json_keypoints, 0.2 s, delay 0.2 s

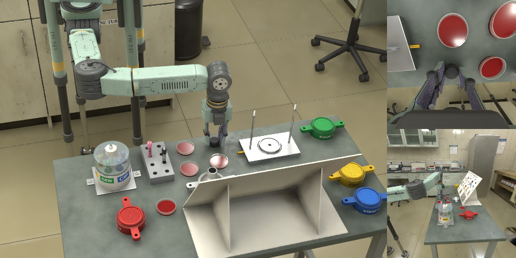R 559 449 28, -1 0 -100, 22 -98 0, 30. Camera 1940 405 1317, -74 -1 -67, -4 100 2
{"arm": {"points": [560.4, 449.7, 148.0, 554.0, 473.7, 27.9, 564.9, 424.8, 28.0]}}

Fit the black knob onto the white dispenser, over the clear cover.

{"arm": {"points": [578.6, 415.6, 222.7, 571.7, 437.9, 102.8, 584.1, 393.7, 102.7]}}
